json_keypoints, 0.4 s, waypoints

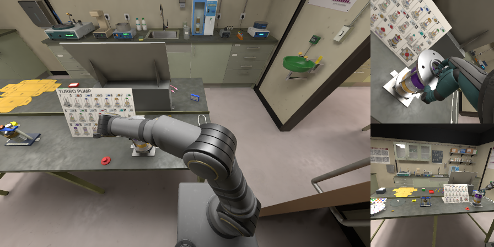R 362 407 208, 1 0 -100, 100 6 1, 22, tips 13 15 92, 14 61 92, 5 38 52. Base. Head 0 50. Camera 16 160 688, 64 0 -77, 0 -100 0
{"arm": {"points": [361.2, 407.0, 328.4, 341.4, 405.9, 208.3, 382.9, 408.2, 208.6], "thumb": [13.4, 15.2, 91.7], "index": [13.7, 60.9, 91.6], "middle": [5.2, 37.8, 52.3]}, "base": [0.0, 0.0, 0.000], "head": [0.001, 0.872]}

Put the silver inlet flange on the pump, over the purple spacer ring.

{"arm": {"points": [362.7, 407.4, 312.4, 350.4, 406.8, 192.3, 376.7, 407.7, 192.5], "thumb": [15.0, 39.9, 82.7], "index": [18.8, 38.7, 77.6], "middle": [5.2, 37.8, 52.2]}}
